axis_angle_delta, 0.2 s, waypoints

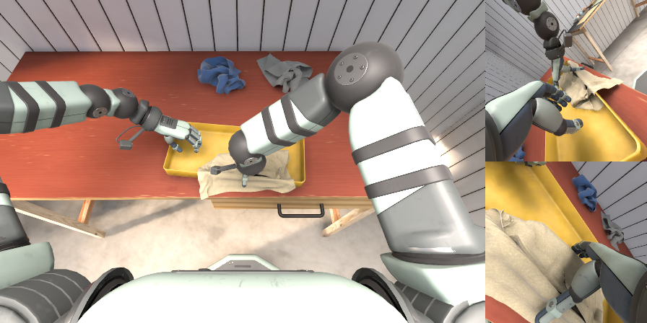R 440 -6 871, -12 1 -99, 99 -5 -12, 81, tips 13 -28 93, 17 105 94, 4 105 95, -10 106 92. L 463 160 940, -9 -18 -98, 3 98 -18, 36, tips 13 -15 104, 17 -64 105, 4 -64 105, -11 -64 102. Base. Head 0 62. Camera 119 2 1515, 47 0 -88, 0 -100 0

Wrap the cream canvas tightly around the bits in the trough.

right position: 0.0 0.0 0.0; rotation: -0.12 -0.99 -0.07 0.2; thumb: 0.0 0.3 0.2; index: 0.0 -0.1 0.1; middle: 0.0 0.0 0.1; ring: 0.0 -0.1 0.1
left position: 0.0 0.0 0.0; gripper: 3.6; thumb: 0.0 0.0 0.0; index: 0.0 0.1 0.0; middle: 0.0 0.0 0.0; ring: 0.0 0.0 0.0
base: 0.0 0.0 0.0
head: 0.1 -0.1
